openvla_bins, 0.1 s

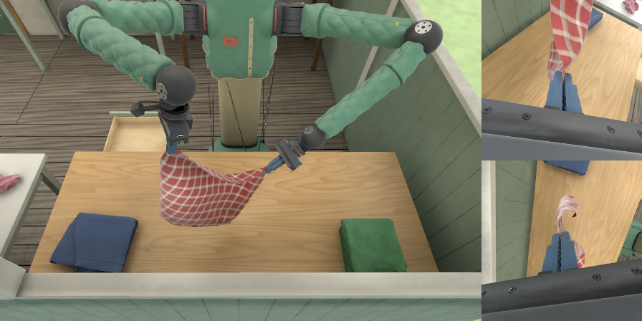R -189 -33 826, -23 64 74, -40 -75 53, 2. L 104 34 1167, -78 58 23, -40 -75 53, 2. Base. Camera 2116, 1 -57 -82

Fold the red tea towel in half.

123 130 134 130 138 128 0 137 128 121 132 138 128 0 128 128 128
